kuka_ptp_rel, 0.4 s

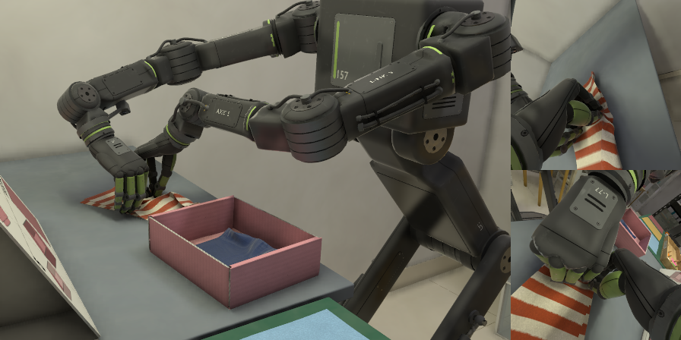R joints 70 35 -80 61 114 -84 -95, 499 -187 16, -3 1 -100, -45 89 2, 0, tips 16 38 124, 26 49 125, 5 49 125, -12 47 122, -28 49 109. L joints 67 -9 -90 75 45 -54 27, 432 -234 16, 12 2 -99, -45 89 -3, 0, tips 12 -39 125, 20 -50 125, 2 -48 126, -13 -47 122, -27 -49 109. Torso joints 370. Base. Camera 888 835 438, -53 -79 -31, -84 54 3

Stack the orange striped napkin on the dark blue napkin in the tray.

R: PTP_REL {A1 1.03, A2 0.84, A3 0.58, A4 1.91, A5 0.11, A6 -0.81, A7 1.73}
L: PTP_REL {A1 1.12, A2 0.28, A3 0.92, A4 1.55, A5 0.67, A6 -1.58, A7 0.25}
L: SET_thumb({thumb_x -0.5, thumb_y 3.9, thumb_z 2.5})
L: SET_index({index_x 0.2, index_y -1.5, index_z 1.0})
L: SET_middle({middle_x 0.2, middle_y -1.4, middle_z 0.6})
